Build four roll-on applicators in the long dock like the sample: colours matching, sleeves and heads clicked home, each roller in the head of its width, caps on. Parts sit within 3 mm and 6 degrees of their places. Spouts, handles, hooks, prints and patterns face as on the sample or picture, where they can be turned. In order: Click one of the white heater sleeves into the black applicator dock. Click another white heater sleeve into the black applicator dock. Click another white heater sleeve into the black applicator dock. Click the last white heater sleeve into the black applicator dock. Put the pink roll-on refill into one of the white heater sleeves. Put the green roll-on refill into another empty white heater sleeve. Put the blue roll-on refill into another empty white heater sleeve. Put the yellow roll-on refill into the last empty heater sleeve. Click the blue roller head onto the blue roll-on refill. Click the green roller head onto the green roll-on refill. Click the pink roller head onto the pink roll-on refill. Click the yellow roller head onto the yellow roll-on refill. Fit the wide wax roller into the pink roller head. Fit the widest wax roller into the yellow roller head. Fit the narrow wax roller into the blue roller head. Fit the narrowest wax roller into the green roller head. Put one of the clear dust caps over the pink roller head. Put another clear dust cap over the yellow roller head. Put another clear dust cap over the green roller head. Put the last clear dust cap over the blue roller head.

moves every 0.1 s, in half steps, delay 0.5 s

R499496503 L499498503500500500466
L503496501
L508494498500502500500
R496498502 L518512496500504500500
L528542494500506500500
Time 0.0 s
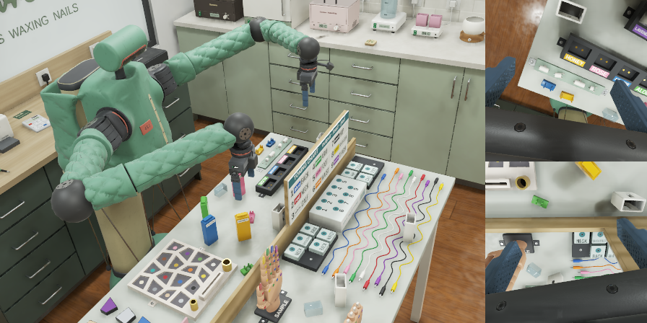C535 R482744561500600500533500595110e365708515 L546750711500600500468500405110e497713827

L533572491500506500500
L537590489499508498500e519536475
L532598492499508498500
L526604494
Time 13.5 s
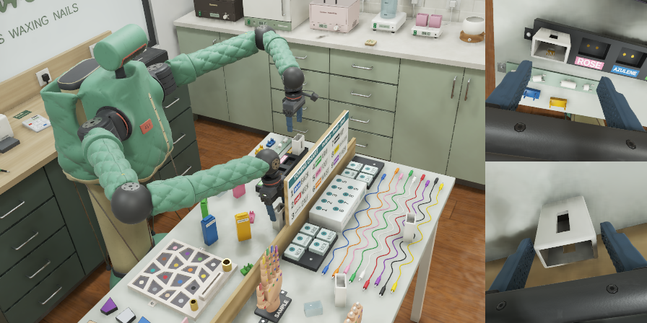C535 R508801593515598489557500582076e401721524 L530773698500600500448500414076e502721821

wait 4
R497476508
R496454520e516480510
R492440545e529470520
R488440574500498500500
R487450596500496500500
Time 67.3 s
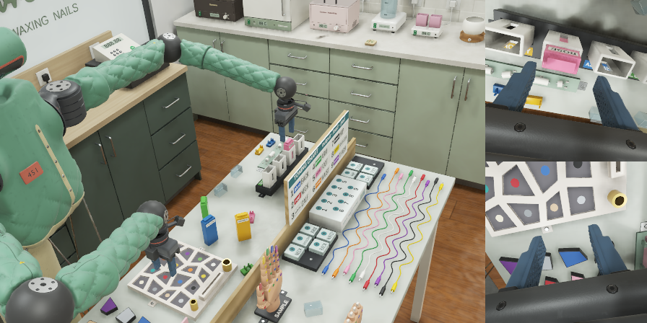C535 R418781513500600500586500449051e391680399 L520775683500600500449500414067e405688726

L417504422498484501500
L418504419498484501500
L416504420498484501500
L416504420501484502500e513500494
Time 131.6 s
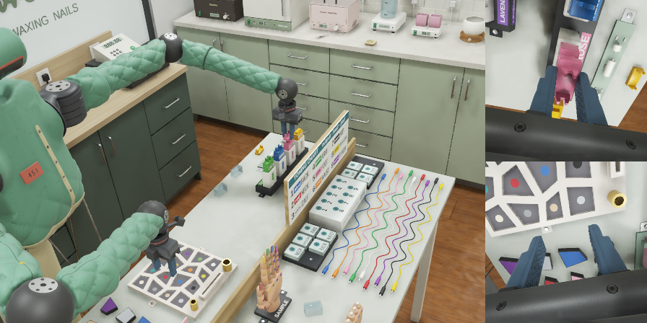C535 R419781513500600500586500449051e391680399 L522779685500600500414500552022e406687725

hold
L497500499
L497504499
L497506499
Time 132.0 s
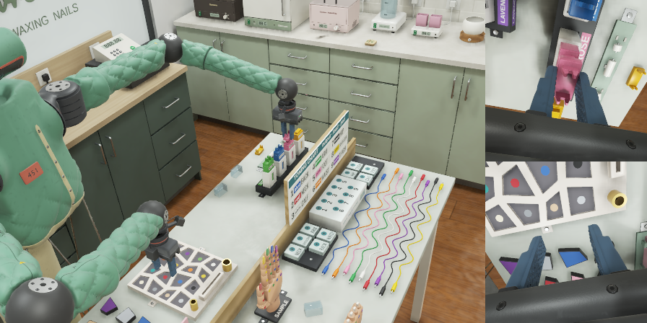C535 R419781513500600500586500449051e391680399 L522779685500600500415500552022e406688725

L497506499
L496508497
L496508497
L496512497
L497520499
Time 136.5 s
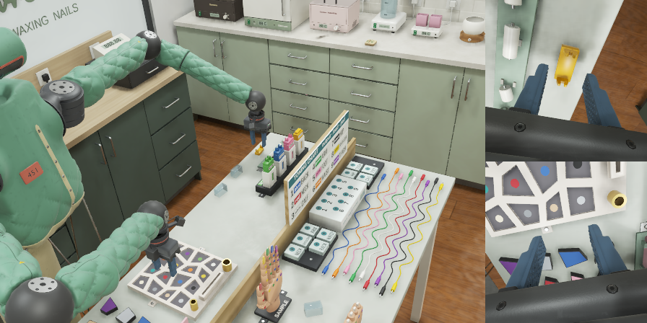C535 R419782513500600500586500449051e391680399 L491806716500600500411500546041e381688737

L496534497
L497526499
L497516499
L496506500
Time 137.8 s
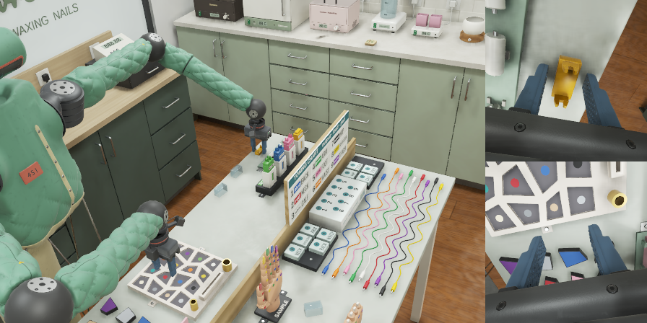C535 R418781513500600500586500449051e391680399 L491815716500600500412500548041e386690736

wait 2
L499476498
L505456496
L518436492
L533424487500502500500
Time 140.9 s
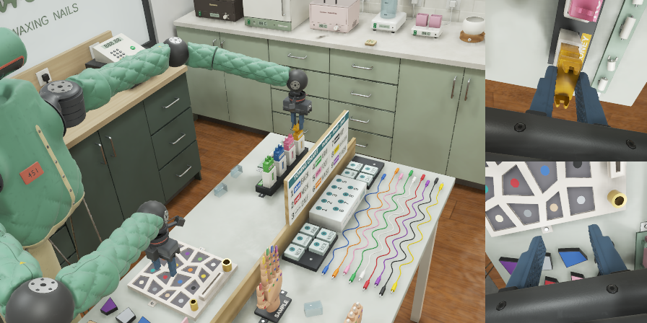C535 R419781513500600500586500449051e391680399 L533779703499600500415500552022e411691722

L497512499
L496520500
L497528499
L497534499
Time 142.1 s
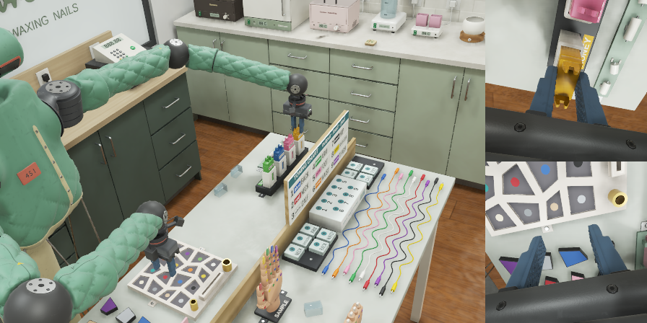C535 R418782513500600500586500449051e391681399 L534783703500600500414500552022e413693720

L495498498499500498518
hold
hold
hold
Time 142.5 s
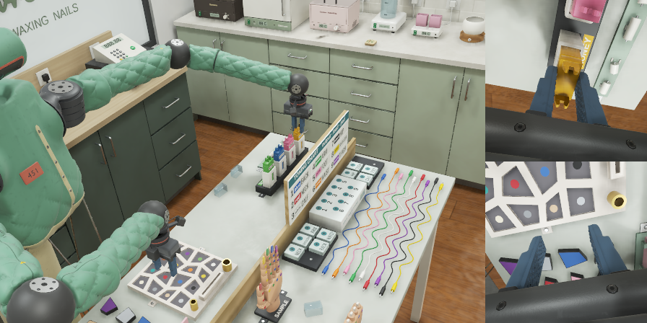C535 R419782513500600500586500449051e391681399 L534783703499600500415499552022e413693721

L497490499
L497474499
L496456500e514490491
L495438503
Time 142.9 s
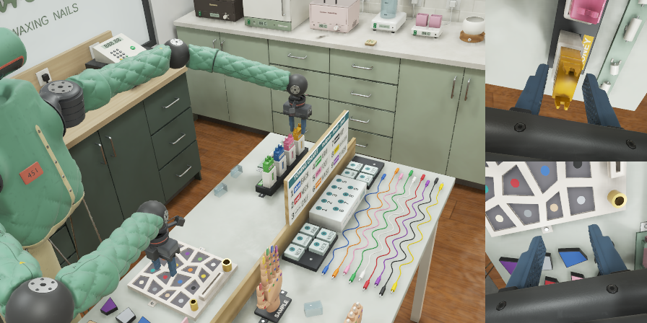C535 R419781513500600500586500449051e391680399 L534784703500600500415500552040e412693721

L492430506
L488446521
L478472539
L470498558500498500500
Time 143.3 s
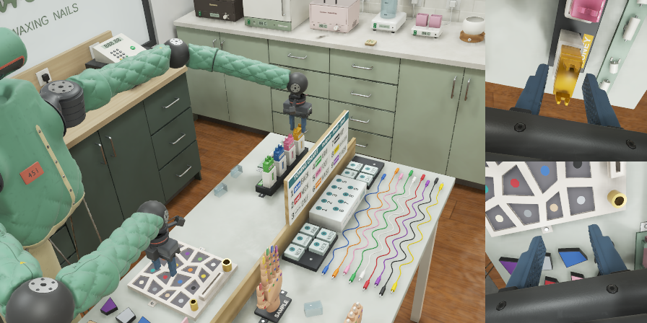C535 R419781513500600500586500449051e391680399 L534781703500600500414500552040e411692721

L464518570
L463534572500498500500
L469542565
L472558555
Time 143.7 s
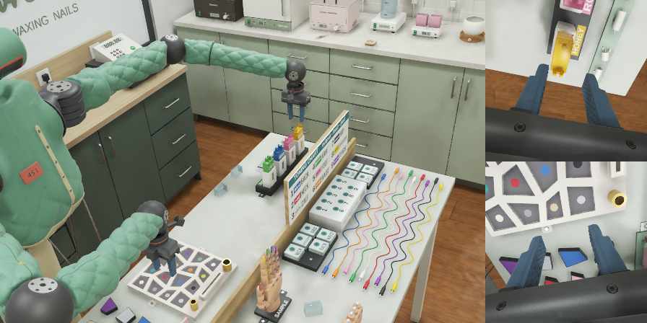C535 R418781513500600500586500449051e391680399 L532769706500600500415500552040e408689724

L476572544
L481586531502498499500
L486588522e538522478
L489582514
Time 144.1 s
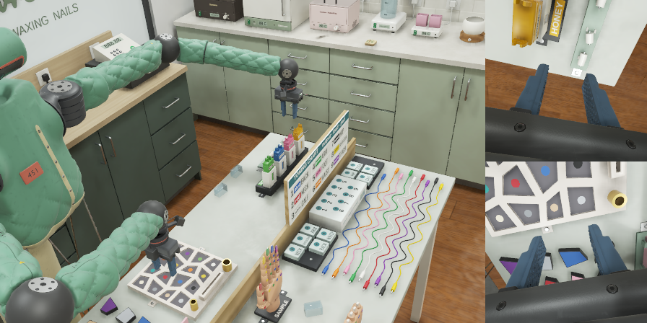C535 R418781513500600500586500449051e391680399 L525775721500600500414500551040e402689728

L494564507
L496548500
L497528499
L496510500
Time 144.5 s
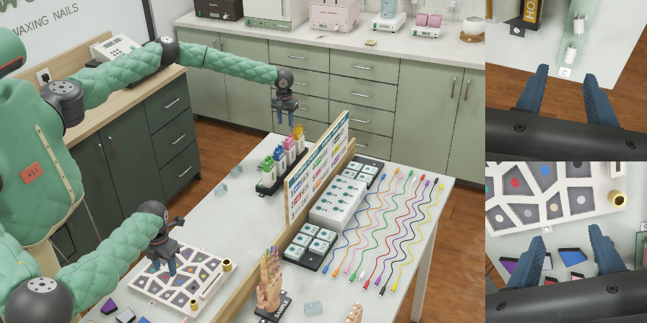C535 R418781513500600500586500449051e391680399 L521792729500600500413500550040e401692728

hold
hold
hold
L497510499500504500500
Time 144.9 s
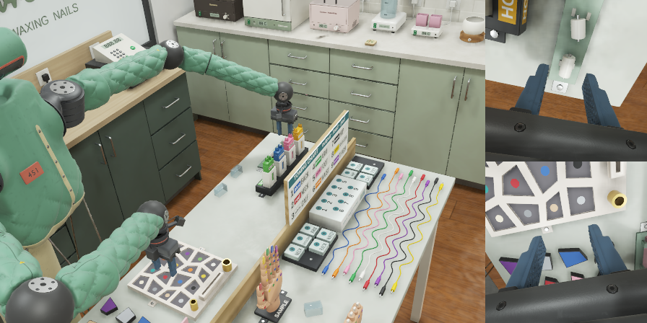C535 R419781513500600500586500449051e391680399 L521806731500600500413500550040e405695726

L497522499500506500500
L498524496
L497516499
L496506500
hold
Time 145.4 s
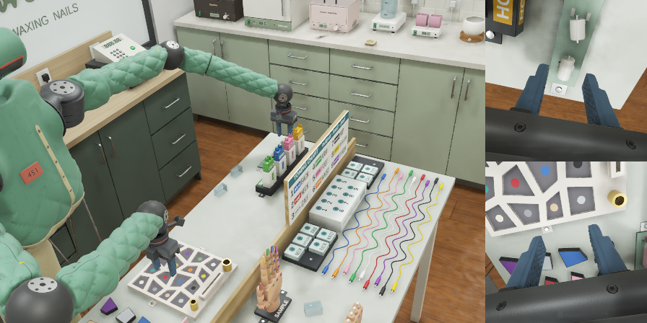C535 R418781513500600500586500449051e391680399 L520807731500600500413500550040e405695725

hold
hold
L497496499500500500469
L499496498
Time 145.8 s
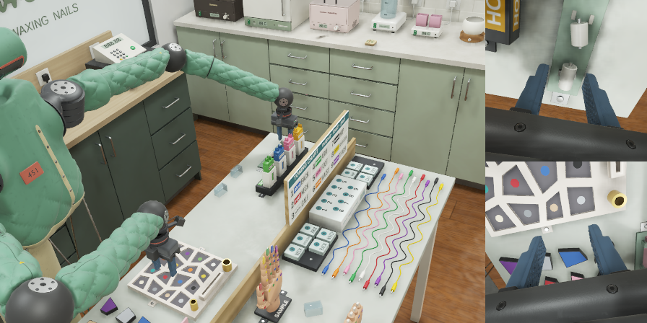C535 R419782513500600500586500449051e391680399 L521812731500600500415500552040e407697724

hold
hold
hold
hold
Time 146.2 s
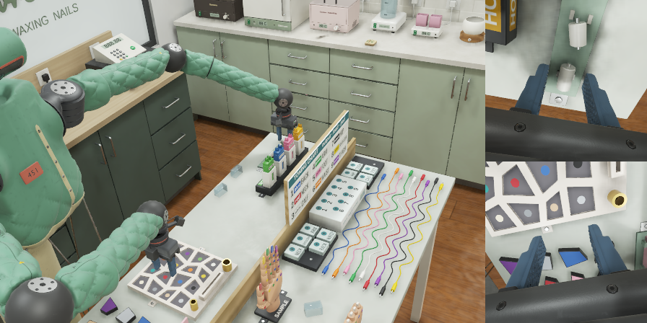C535 R418781513500600500586500449051e391680399 L520812731500600500415500552040e407698724

L496496497500500500494
L496496497500500500504
hold
hold
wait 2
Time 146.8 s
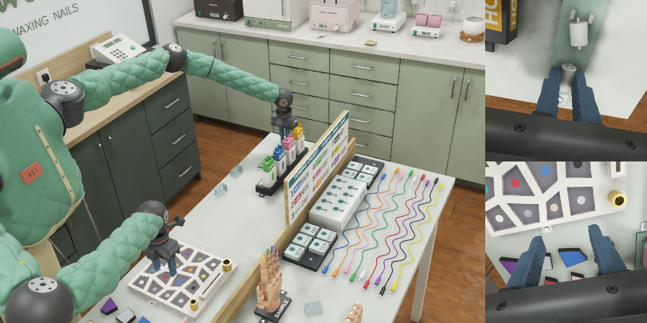C535 R418781513500600500586500449051e391680399 L520812731500600500415500552015e407698724

L496474497
L497448495
L498420486
L498406472
L498402457
L500406443
L500416429
L502426420e518488492
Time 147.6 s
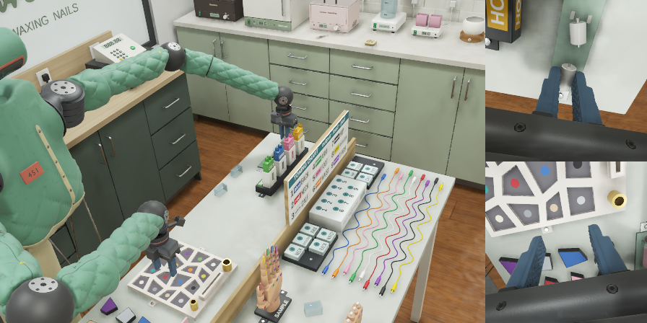C535 R419782513500600500586500449051e391680399 L521808731500600500415500552015e405696725

L503434411
L501440407
L500448405
L501456407
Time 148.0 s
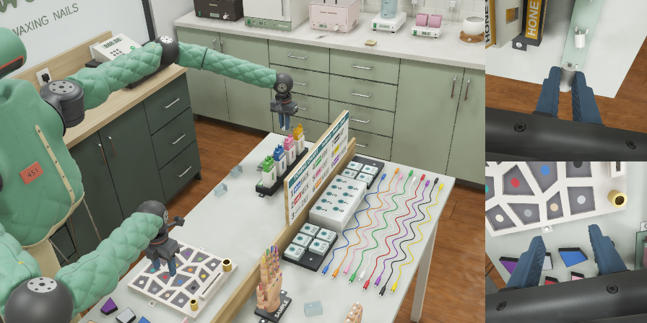C535 R418781513500600500586500449051e391680399 L521788722500600500415500552015e400691729

L500474420
L499492436
L498510461
L498518481
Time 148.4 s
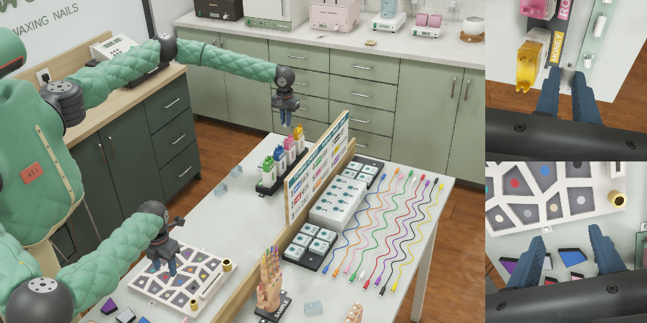C535 R419782513500600500586500449051e391680399 L522775704500600500415500552015e400688729

L497512493
hold
hold
hold
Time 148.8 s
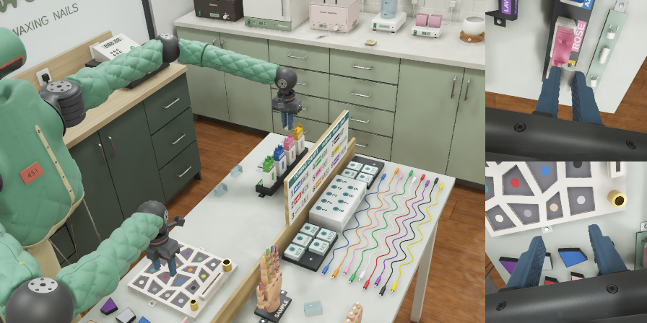C535 R419781513500600500586500449051e391680399 L522770687500600500415500552015e403688727

hold
hold
hold
L497502499
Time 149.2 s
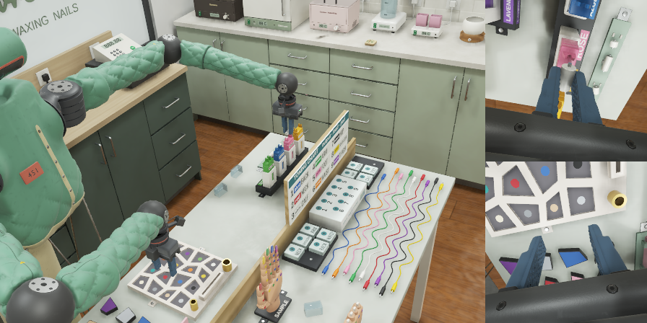C535 R419781513500600500586500449051e391680399 L523773685500600500415500552015e405689726

L497506499
L497508499
L497508499
L497506499
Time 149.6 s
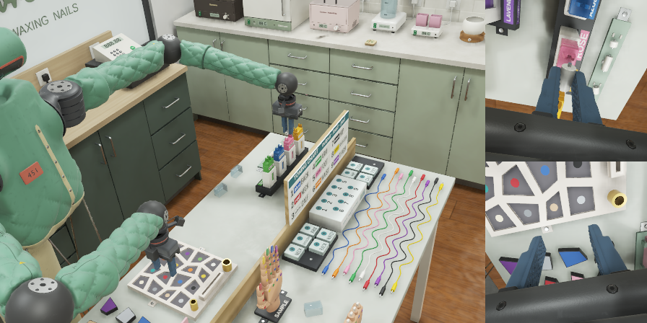C535 R418781513500600500586500449051e391680399 L522773685500600500415500552015e405689726

L497502499
hold
hold
L497496499
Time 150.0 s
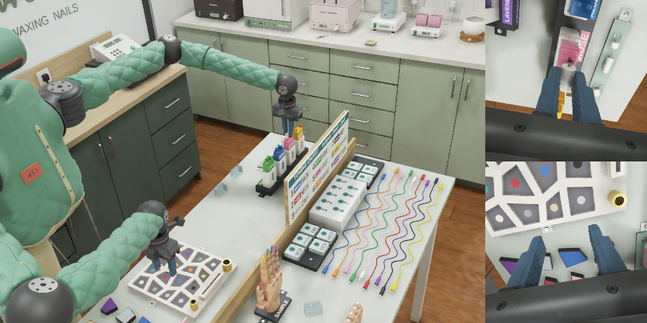C535 R419781513500600500586500449051e391680399 L523775685500600500415500552015e405689726

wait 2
L497502499
L496506500e523500487
L496508500
L499502498
L496502497
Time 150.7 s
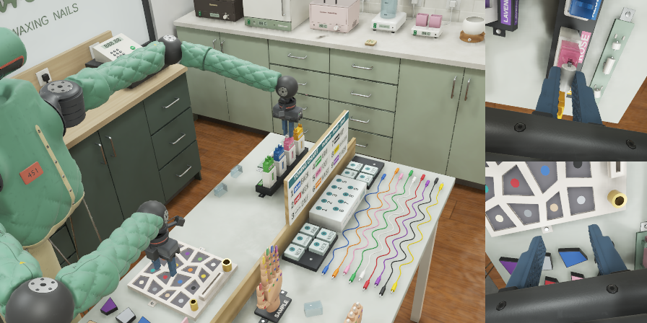C535 R419781513500600500586500449051e391680399 L523776685500600500415500552015e405690726

L496498497
hold
hold
L497496499500500500519
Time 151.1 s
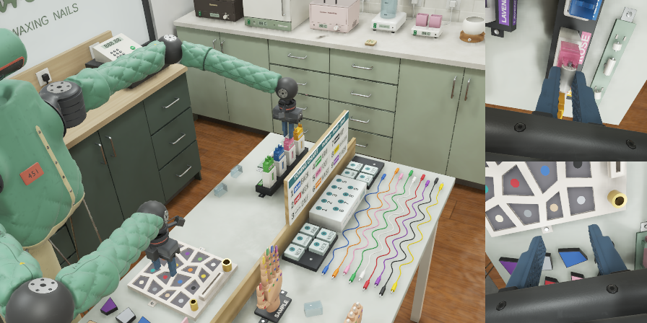C535 R419781513500600500586500449051e391681399 L523778685500600500415500552015e406689725

hold
hold
hold
L494484501
L491462504
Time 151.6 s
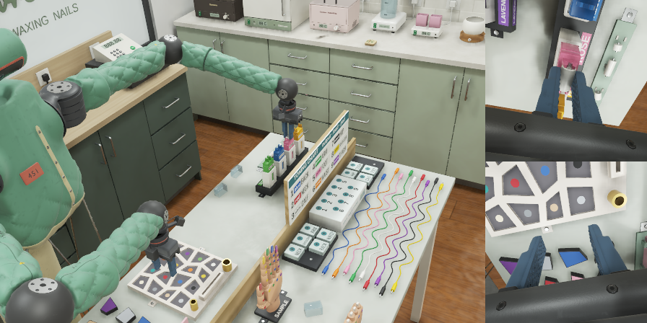C535 R419781513500600500586500449051e391681399 L523778685500600500415500552015e406689725

L483452515
L470458530
L454482543
L447510556
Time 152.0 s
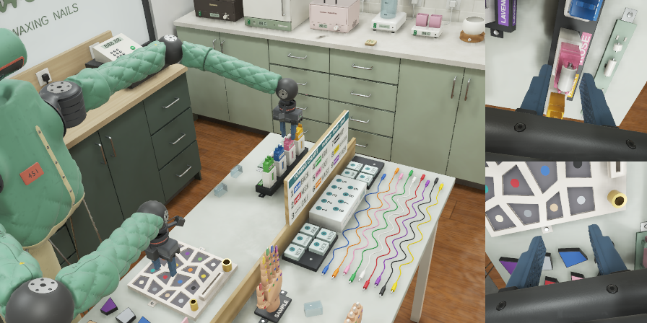C535 R419781513500600500586500449051e391681399 L523779685500600500415500552034e406689725

L447538556
L452560549
L462578537
L471594529
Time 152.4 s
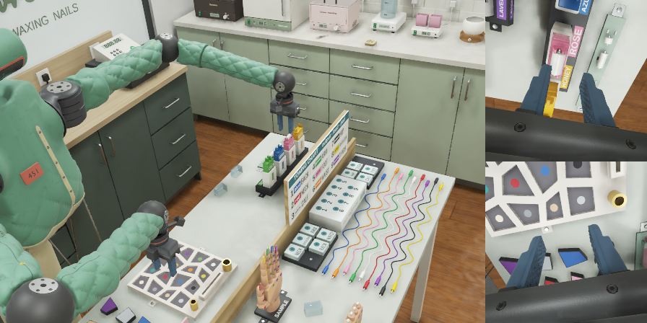C535 R419781513500600500586500449051e391681399 L519771688500600500415500552034e401688728

L482596517
L486590509
L493568503
L494546501e532512483
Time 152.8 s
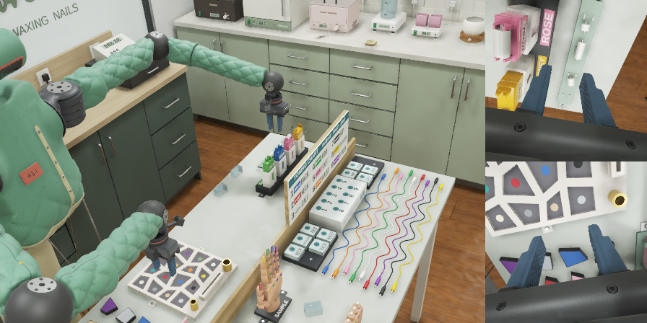C535 R418781513500600500586500449051e391681399 L509778700500600500415500552034e391688733

L496524500e526506486
L497506499
hold
hold
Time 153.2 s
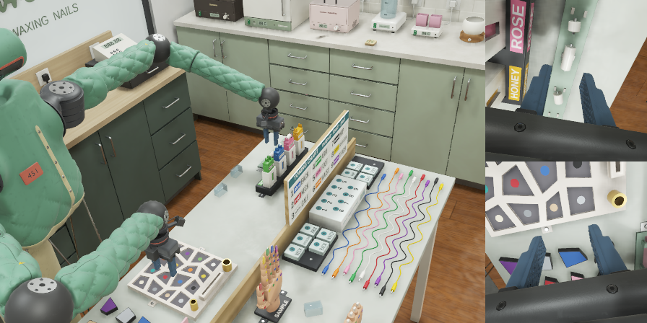C535 R419782513500600500586500449051e391681399 L505799704500600500415500552034e392691733

hold
hold
L499508498
L497522499
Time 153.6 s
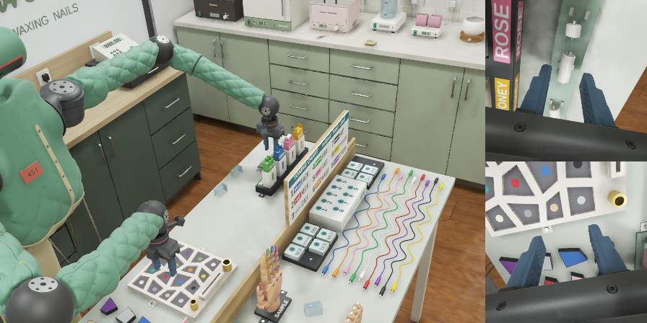C535 R418782513500600500586500449051e391680399 L504807705500600500415500552034e395691732

L496524497
L497518499
L497508499
hold
hold
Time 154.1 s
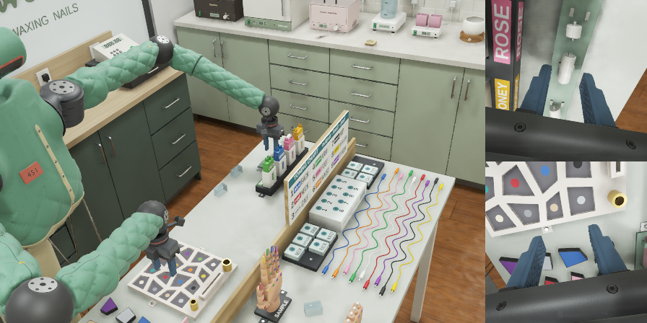C535 R418781513500600500586500449051e391680399 L504808705500600500415500552034e395692731

hold
hold
L497496499500500500476
hold
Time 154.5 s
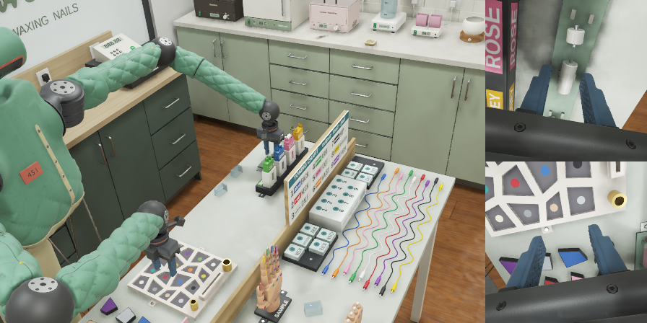C535 R419782513500600500586500449051e391680399 L504812705500600500415500552034e397693730

hold
hold
hold
L497496499499500498494
L497496499499500498504
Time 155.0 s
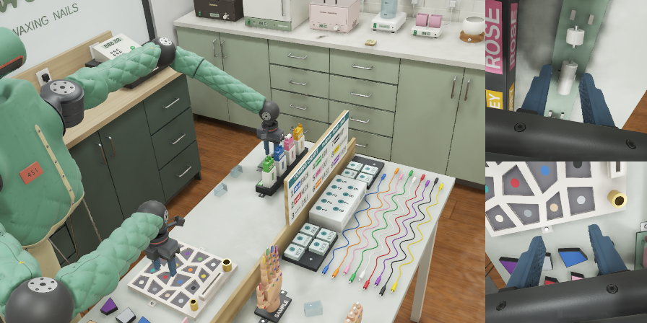C535 R419781513500600500586500449051e391680399 L504812705500600500415500552021e397693730

hold
hold
hold
hold
L499474498
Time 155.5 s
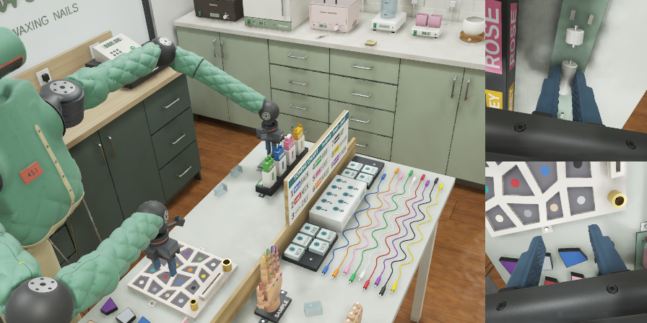C535 R419781513500600500586500449051e391680399 L504812705500600500415500552015e397693730

L499450498
L504422498
L507406497
L519396498
L527400496
L542408496
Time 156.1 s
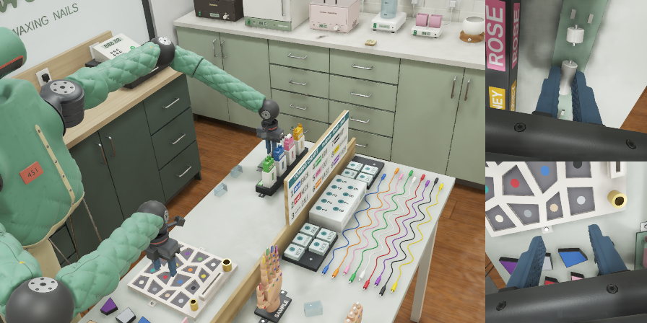C535 R419782513500600500586500449051e391680399 L505809705500600500415501552015e396693731

L555420494
L569432492e568502466
L579442494e579500457
L574458494
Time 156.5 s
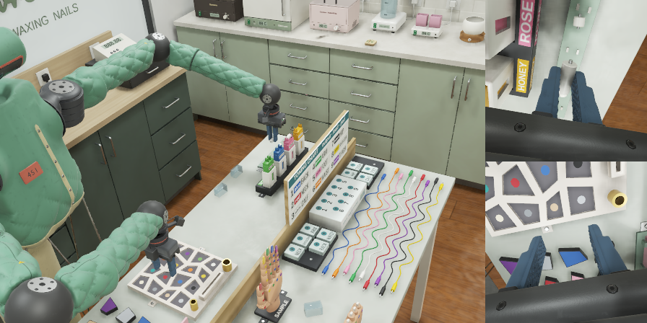C535 R418781513500600500586500449051e391680399 L508790704501600500415501552015e392689733

L561474494
L538494496
L521506497
L506506499
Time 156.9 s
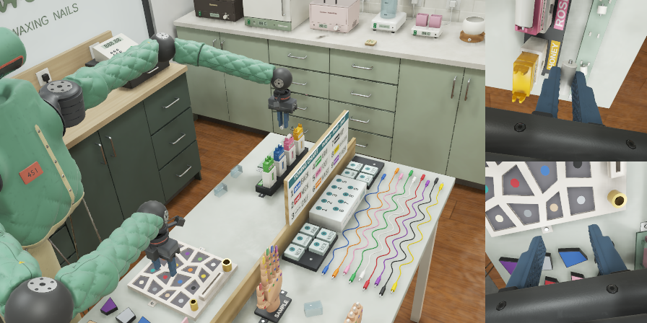C535 R419782513500600500586500449051e391680399 L521775703500600499415500552015e398688730

hold
hold
hold
hold
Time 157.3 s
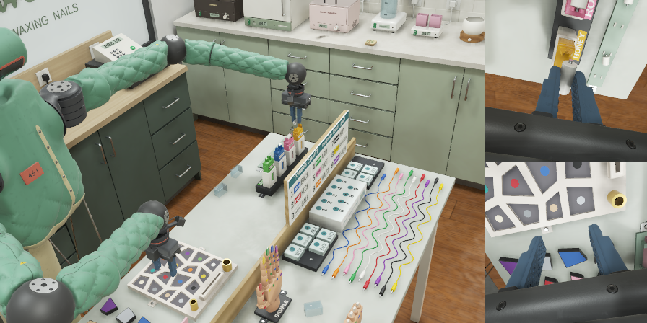C535 R419782513500600500586500449051e391680399 L533772703500600499415500552015e409689724

hold
hold
L497502499
L495506498
L495508498
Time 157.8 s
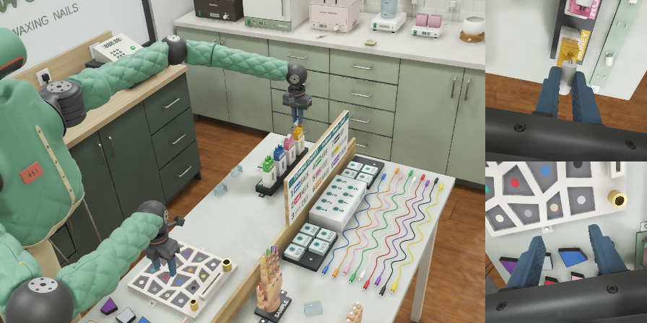C535 R418781513500600500586500449051e391680399 L534773703500600500415500552015e410689723

L497508499
L497506499
L497504499
hold
hold
